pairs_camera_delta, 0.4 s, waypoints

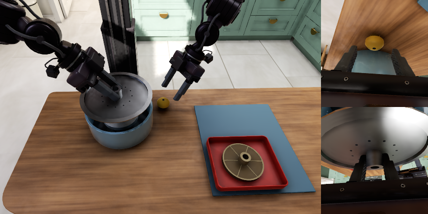R -123 -42 554, 63 54 56, 4 -74 67, 29. L 36 -57 680, -49 76 43, 51 65 -57, 65. Base. Camera 530, 2 -67 -74

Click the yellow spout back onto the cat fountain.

R: position x=-1 y=+21 z=+23 rotation rx=+0.0 ry=+0.1 rz=+0.0 grip=-29 | L: position x=-19 y=+29 z=+16 grip=-3 | base forward=+0 left=+0 turn_left=+0.0
